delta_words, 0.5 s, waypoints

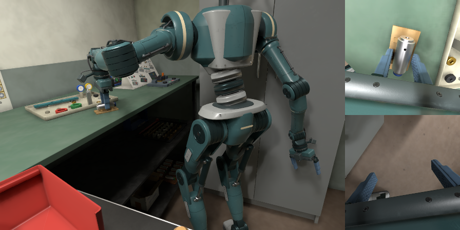R 694 687 931, 30 94 -16, 43 -29 -85, 110. L -309 243 854, -6 99 9, -55 -11 83, 39. Base. Camera 1181, -2 34 94, 100 5 0

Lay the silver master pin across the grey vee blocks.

R right 0 L right 0 close 16 B500500500
